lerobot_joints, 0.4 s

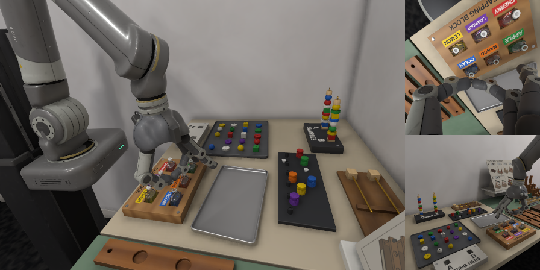R joints 2 3 -19 127 -12 57 -91, 431 -130 85, 3 2 -100, 61 79 3, 0, tips 0 -15 158, 30 100 173, 0 9 160, -30 105 172. Torso joints 609. Base. Camera 606 -521 391, -20 88 -43, 98 17 -11
{"j1.pos": 2.2, "j2.pos": 3.3, "j3.pos": -18.7, "j4.pos": 126.7, "j5.pos": -11.7, "j6.pos": 57.5, "j7.pos": -91.0, "grip.pos": 0, "thumb_x.pos": 0.0, "thumb_y.pos": -14.7, "thumb_z.pos": 157.8, "index_x.pos": 30.3, "index_y.pos": 100.4, "index_z.pos": 173.5, "middle_x.pos": 0.0, "middle_y.pos": 8.9, "middle_z.pos": 159.6, "ring_x.pos": -30.3, "ring_y.pos": 105.1, "ring_z.pos": 172.1, "t1.pos": 609.4, "forward.pos": 0.0, "left.pos": 0.0, "turn_left.pos": 0.0}

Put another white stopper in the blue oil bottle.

{"j1.pos": 2.4, "j2.pos": 4.6, "j3.pos": -18.7, "j4.pos": 126.9, "j5.pos": -10.9, "j6.pos": 56.5, "j7.pos": -91.4, "grip.pos": 0, "thumb_x.pos": 0.0, "thumb_y.pos": -12.1, "thumb_z.pos": 156.4, "index_x.pos": 30.3, "index_y.pos": 100.2, "index_z.pos": 173.6, "middle_x.pos": 0.0, "middle_y.pos": 5.1, "middle_z.pos": 157.8, "ring_x.pos": -30.3, "ring_y.pos": 110.8, "ring_z.pos": 167.4, "t1.pos": 609.4, "forward.pos": 0.1, "left.pos": 0.0, "turn_left.pos": 0.0}
